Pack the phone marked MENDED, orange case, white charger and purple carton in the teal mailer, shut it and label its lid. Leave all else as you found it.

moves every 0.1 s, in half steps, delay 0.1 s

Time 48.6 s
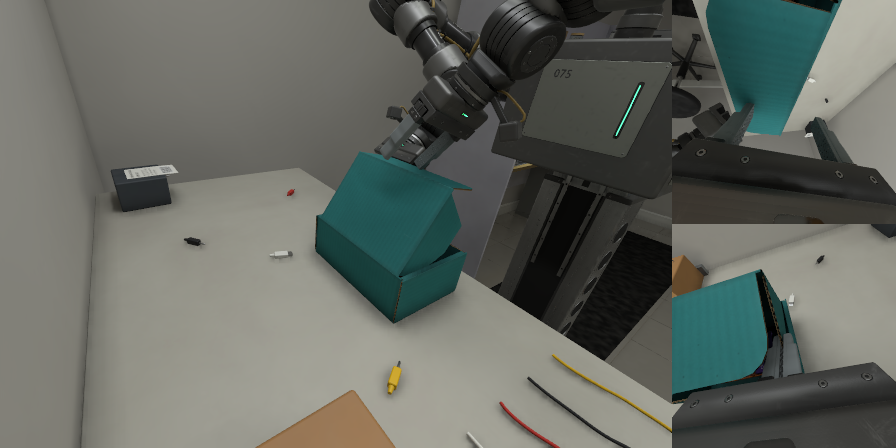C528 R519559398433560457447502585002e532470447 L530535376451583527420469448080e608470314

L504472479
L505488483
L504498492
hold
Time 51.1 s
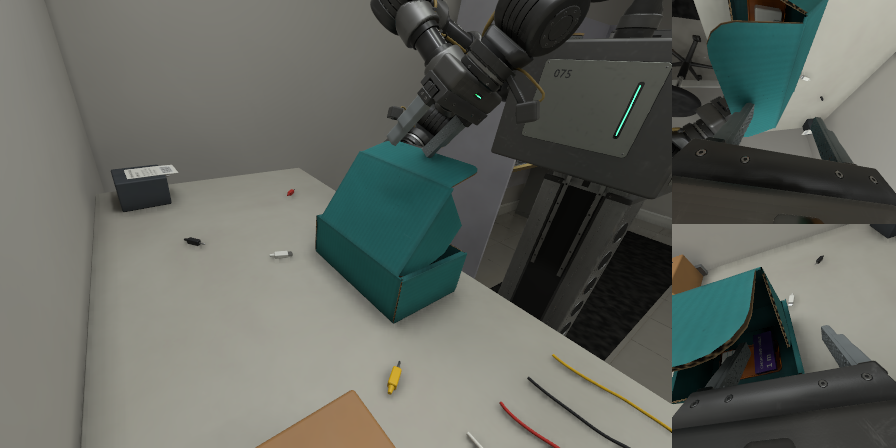C528 R520559398432560457448502585099e532470446 L531529372450583527420469448080e612466313

R522504518505496493500 L500502503500498500500
R534506536511492488500 L501502504
R518506560512492486500 L502502506500498500500
R487506577510494487500e455502639
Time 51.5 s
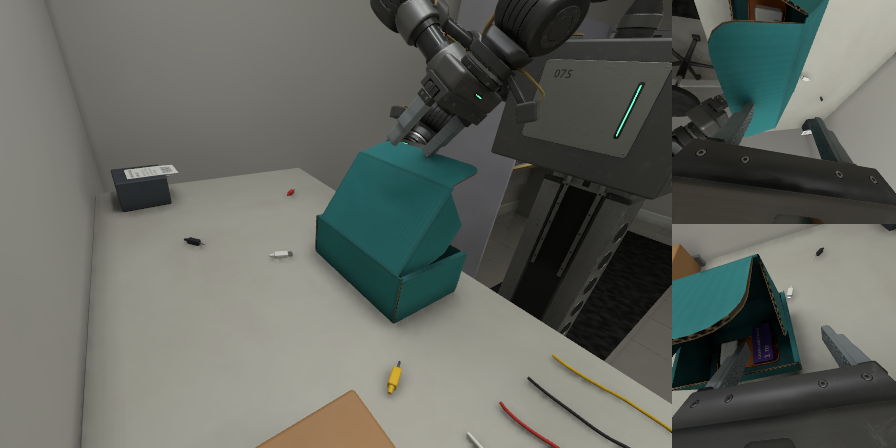C528 R524560402436564458445500584099e532469448 L531529372450583526421469447080e611466313

R458504582507496487500e452514695
R439500580506496482500e469532726
R422494566508496475500 L503510503
R403486545511492466500 L508522507e500500500
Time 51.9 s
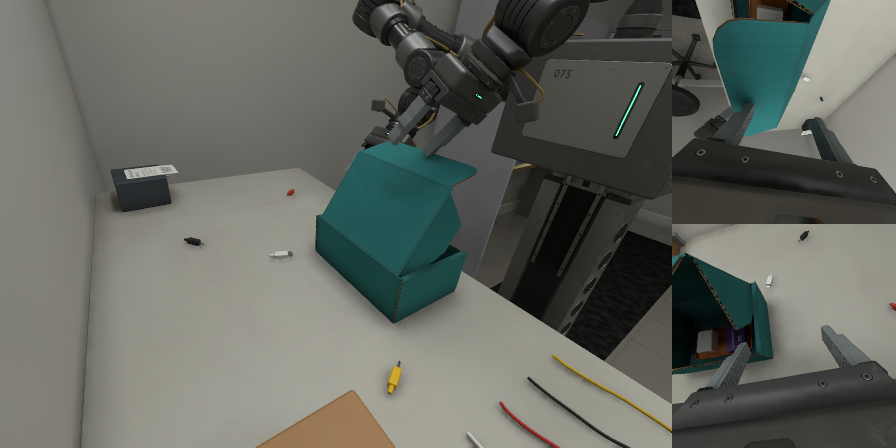C528 R517560418445574460443501582099e524472484 L531529372450583526421469447080e611466313

R393484504510490464500 L515532509e496510498
R394488457505490471500 L518538509e496514495
R402498423501492479500 L518540509
R408504408499494483500 L516538507
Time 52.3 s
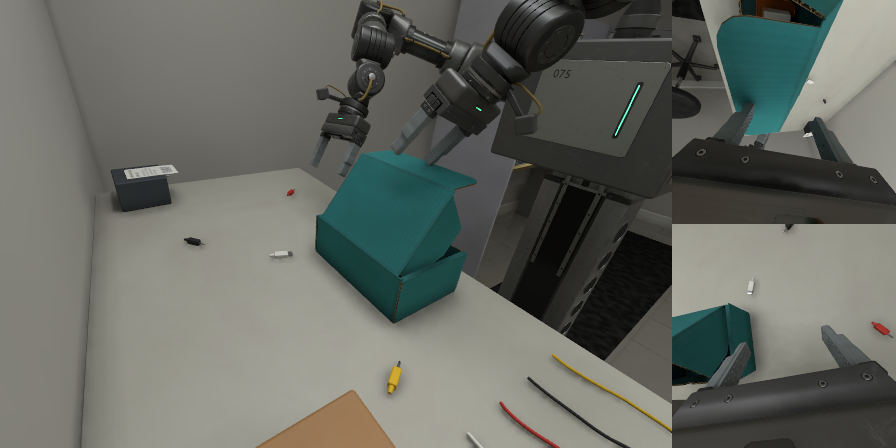C528 R495557420466586463439510579099e524477503 L534535375450583526421469447080e611468312

R427508397499496486500 L516532507
R457514383500498487500e493514364 L513526507
R498522376502498490500e504512365 L508516504
R536528376503498495500
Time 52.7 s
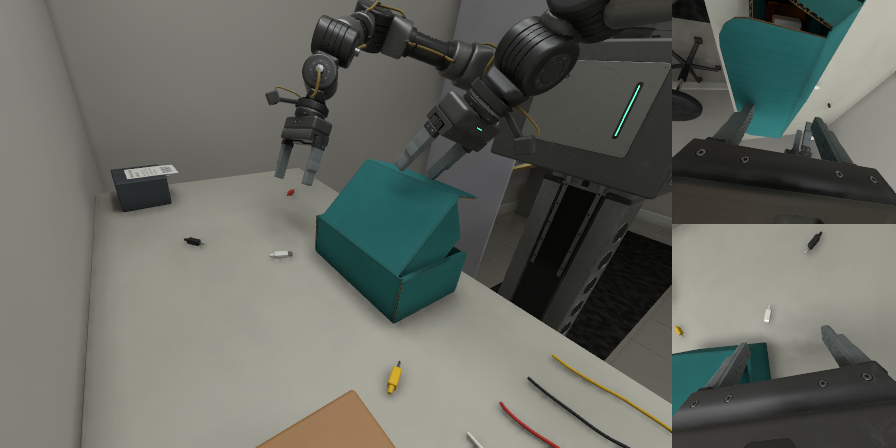C528 R479558399478590461438519577099e521480480 L537541377450583526421469447080e610471312

R560532380505500496500
R566532385503502497500
R566540400505500493500
R562556427508500488500
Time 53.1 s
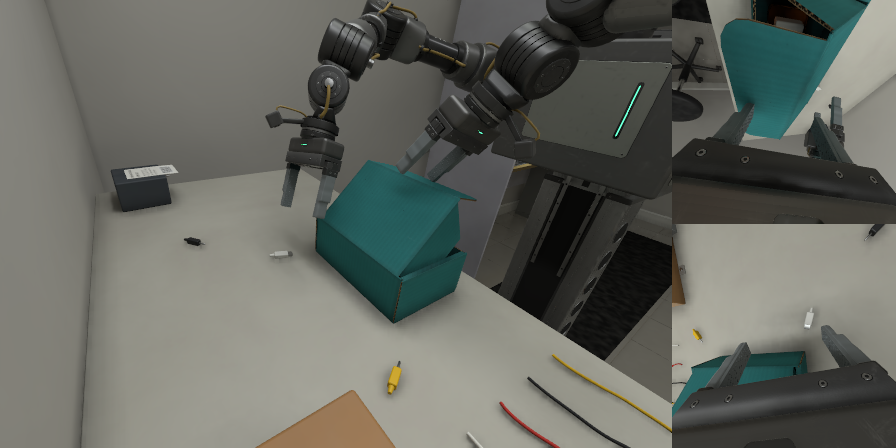C528 R489564373483591463439519577099e525484454 L537542377450583526421469447080e610472312

R551556461512500486500
R540544496510500487500
R528524513507500489500
R521510516504500492500
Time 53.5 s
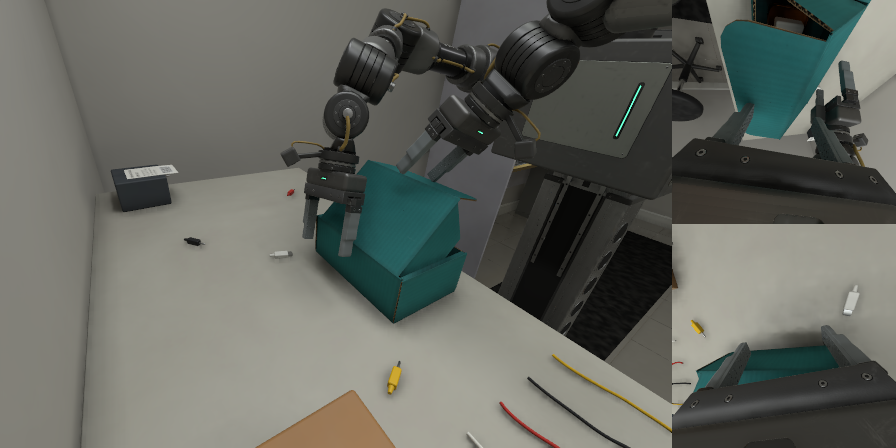C528 R500574364491595470440519578099e529491440 L537542376450583526421470447080e610472312

R514504512 L501514502
L504532502
L504544502
L500546500
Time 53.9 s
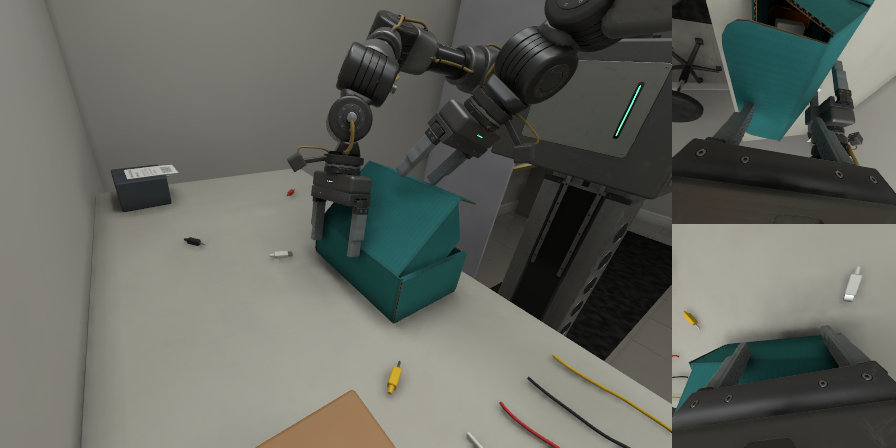C528 R503575366494596471441520578099e528491442 L538544377450583526421469447080e609473311

L493542495
L488536492
L486530488
L484526487
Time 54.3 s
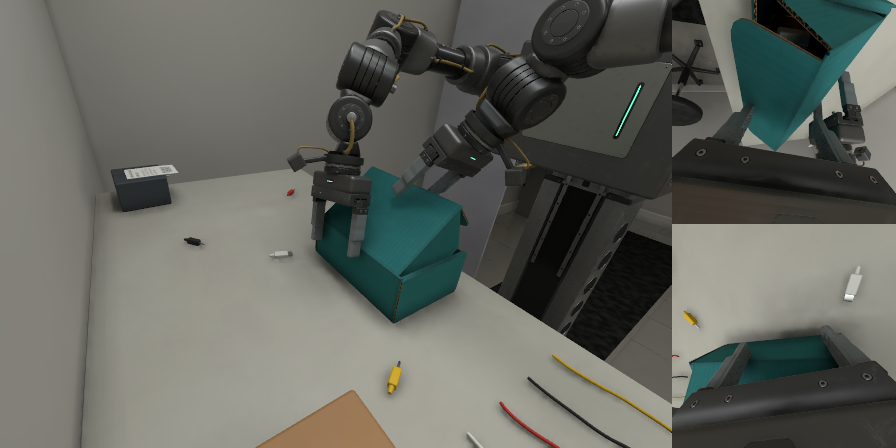C528 R503575366495596471441520578099e528491442 L537552376450583527421470447081e607479310

L484522487
L484518487
L490518490
L495516494
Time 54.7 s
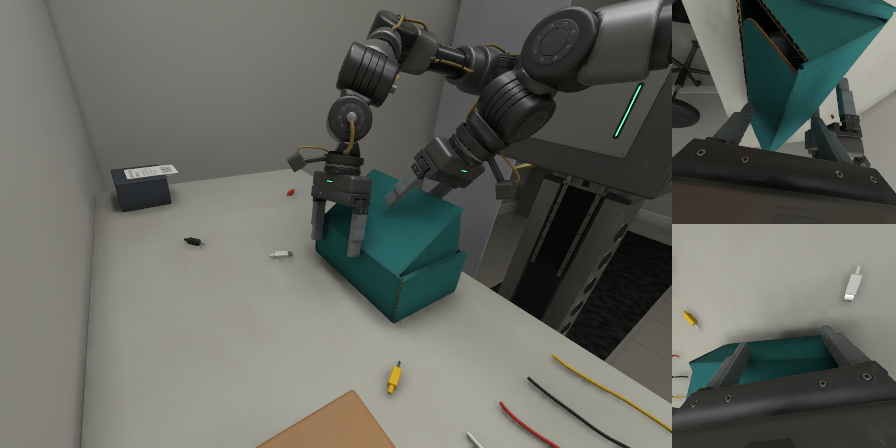C528 R503575366495596471441520578099e528491442 L534557374450583527421470447081e606484310

L499516496
L500518497e497502503
L502520499
L503520503
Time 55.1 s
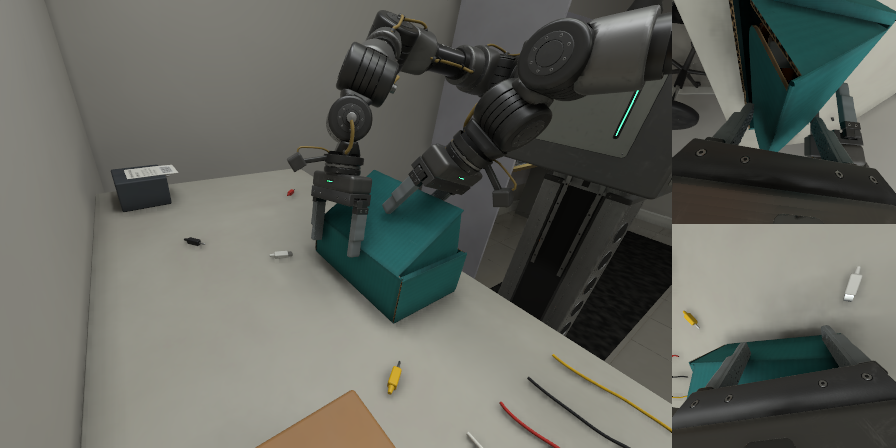C528 R503575366495596471441520578099e528491442 L534559373451583527421470447081e606485310

L505520503
L505518503500500497500
L505516503
hold
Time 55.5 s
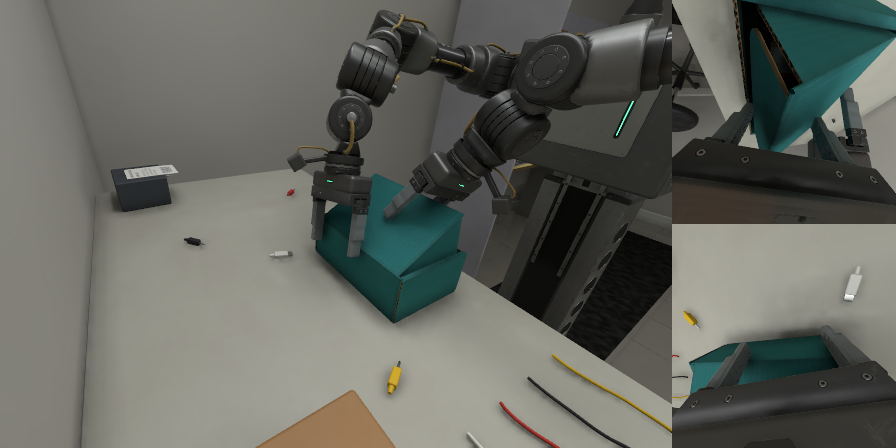C528 R503575366495596471441520578099e528491442 L535562374450583526421469447081e606486310

hold
L500508500
hold
L505508503502500496504
L514510512505500493500
